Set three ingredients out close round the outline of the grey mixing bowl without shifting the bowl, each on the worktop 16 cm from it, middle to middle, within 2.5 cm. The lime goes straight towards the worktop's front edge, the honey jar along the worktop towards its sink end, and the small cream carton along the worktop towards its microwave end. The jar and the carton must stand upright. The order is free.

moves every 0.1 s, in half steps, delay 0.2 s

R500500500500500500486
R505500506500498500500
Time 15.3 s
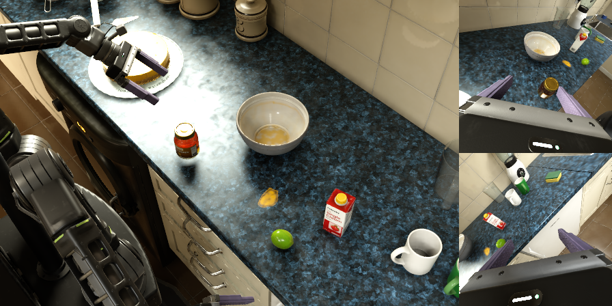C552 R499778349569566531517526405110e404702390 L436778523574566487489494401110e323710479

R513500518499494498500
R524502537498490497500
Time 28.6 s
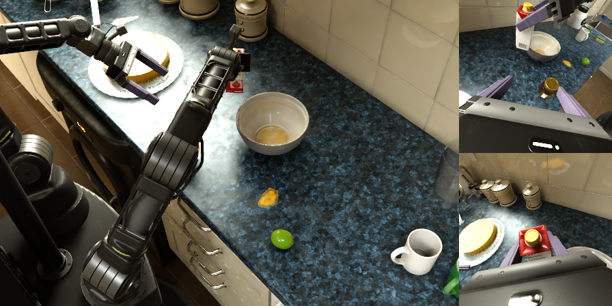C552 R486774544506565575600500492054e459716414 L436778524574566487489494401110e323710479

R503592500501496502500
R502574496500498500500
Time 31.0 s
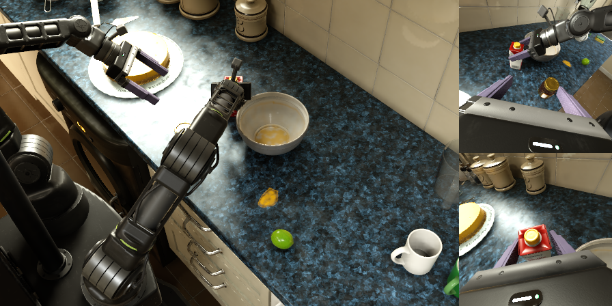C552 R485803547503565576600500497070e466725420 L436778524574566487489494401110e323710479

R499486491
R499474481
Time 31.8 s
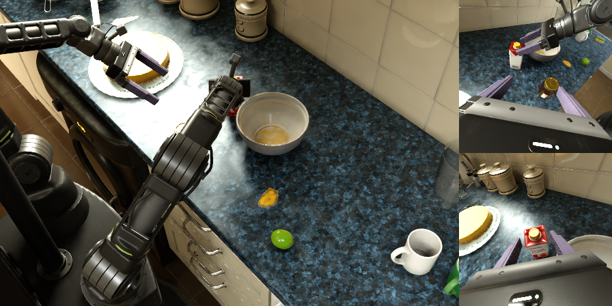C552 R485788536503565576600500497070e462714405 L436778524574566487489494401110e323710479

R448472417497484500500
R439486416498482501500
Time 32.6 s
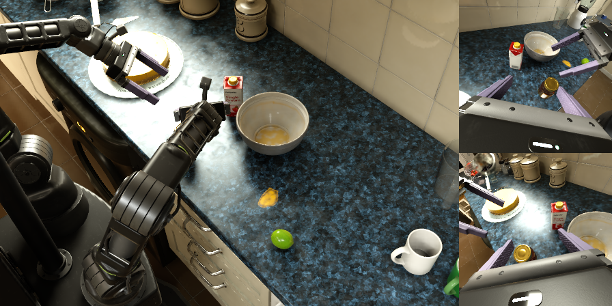C552 R461784502487567573598499518110e448705376 L436778524574566487489494401110e323710480

R472544475498490501500
R484532484498494501500
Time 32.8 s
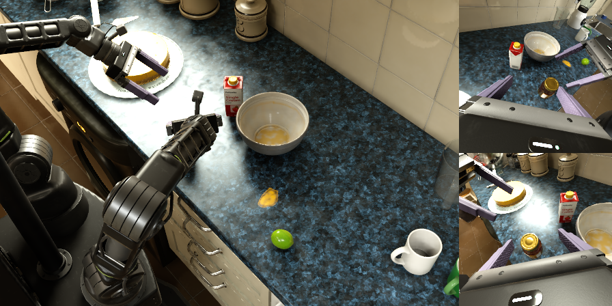C552 R456790497483567572597500523110e448705375 L436778524574566487489494401110e323710480

R491516491
R498504497500498500500
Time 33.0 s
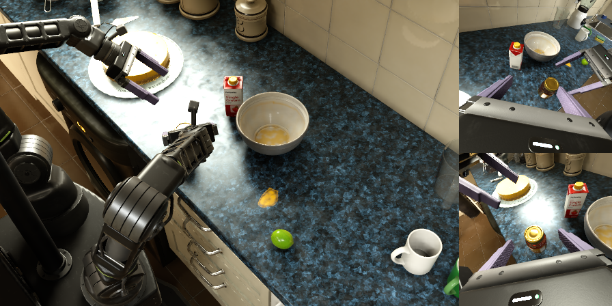C552 R453794495480567572596500526110e449705376 L436778524574566487489494401110e323710480

hold
hold
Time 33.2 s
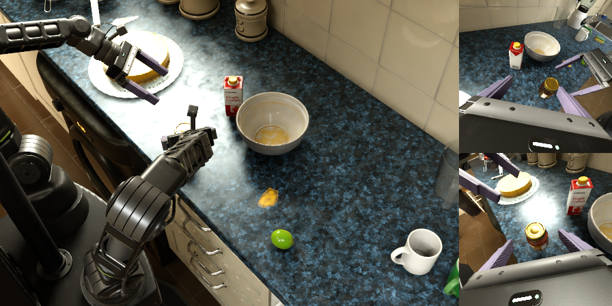C552 R453796494480567571596500527110e449705376 L436778524574566487489494401110e323710480

R498510504
R495522514e532512514
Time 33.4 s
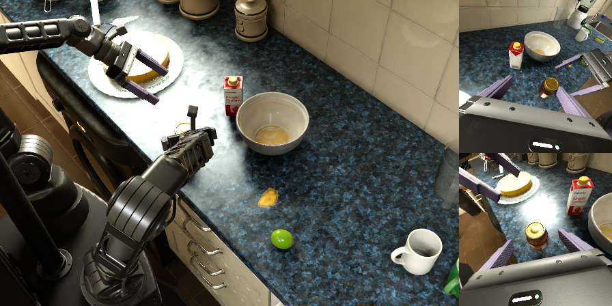C552 R453796494479567571596500528110e449705376 L436778524574566487489494401110e323710480

R493540527
R491554536
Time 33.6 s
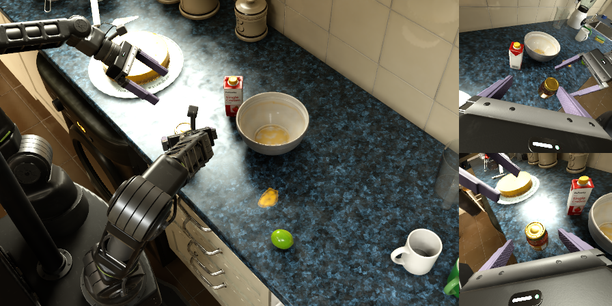C552 R452797495479567571596500528110e453707378 L436778524574566487489494401110e323710480

R488558538
R488554535500500497460
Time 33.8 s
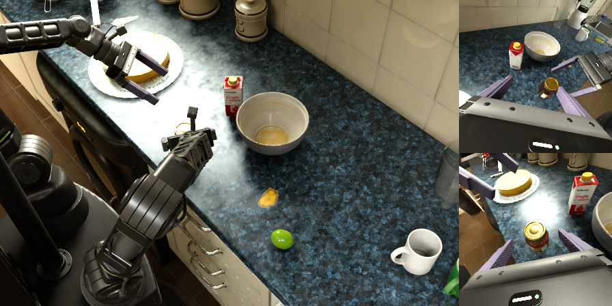C552 R452803499479567571596500528110e460710383 L436778524574566487489494401110e323710479

R491540526500500497460
R496526515500502500460
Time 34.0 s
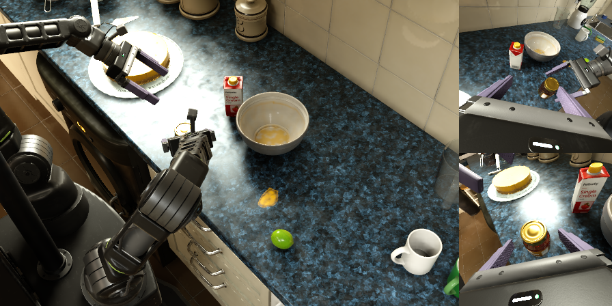C552 R450809503479567571596500528110e466714388 L436778524574566487489494401110e323710479

R497512507500502500460
R498502501500500500460
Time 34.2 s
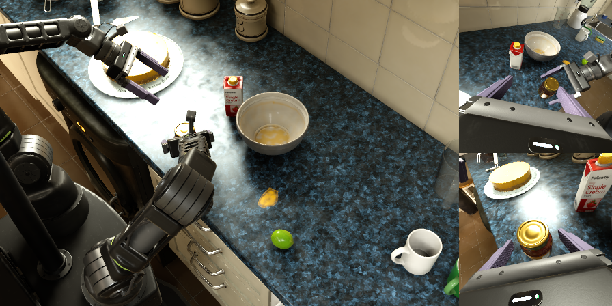C552 R450813506480568571596500528104e469716391 L436778524574566487489494401110e323710479

R498498497500500500460
R498498497500500500460
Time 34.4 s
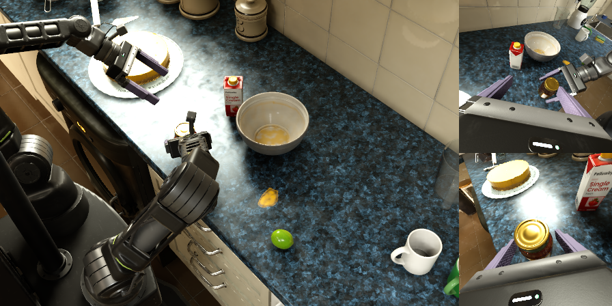C552 R450814507480568571596500527086e469716392 L436778524574566487489494401110e323710479

R499498498500500500460
R499498498500500500490
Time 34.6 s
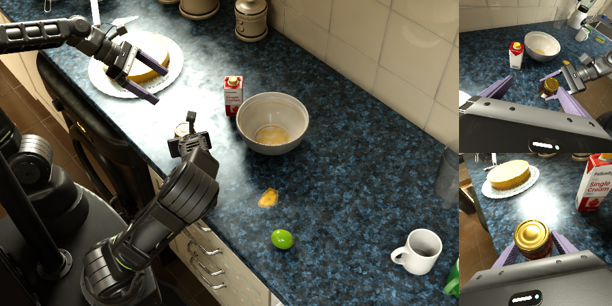C552 R449814507480568571596500527069e469716392 L436778524574566487489494401110e323710480

R499498498500500500490
R499498498500500500490
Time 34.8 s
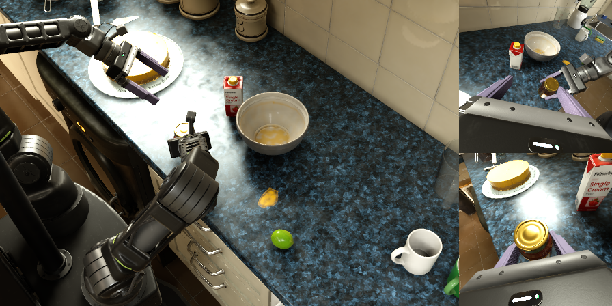C552 R449814507480568571596500528069e469716392 L436778524574566487489494401110e323710480

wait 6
R500488500
R500476500
R499462498
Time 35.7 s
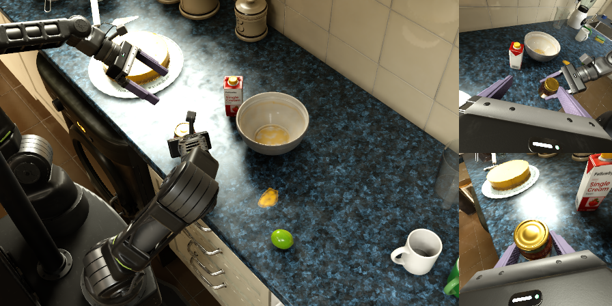C552 R449814506480568571596500528069e468716392 L436778524574566487489494401110e323710480

R498452497502500499500
R500458497
